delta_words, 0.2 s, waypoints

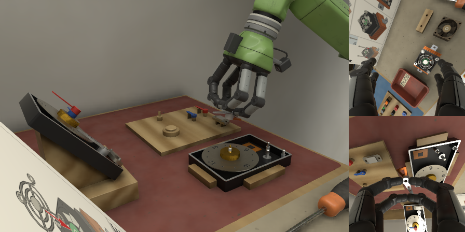R 88 199 514, -40 91 -14, 36 1 -93, 9, tips 19 -14 131, 18 11 131, -18 7 129, -18 -5 128. L 309 125 113, -39 90 -20, 47 38 79, 126, tips 18 74 147, 18 -74 147, -18 -74 147, -18 74 147. Camera 273, -1 37 93, 100 3 0

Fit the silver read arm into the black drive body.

R right 47 down 12 near 67 tipaway 1 ccw 1 tipright 3 close 9t500506496i500491495m500498499r500502499 L left 1 tipright 1
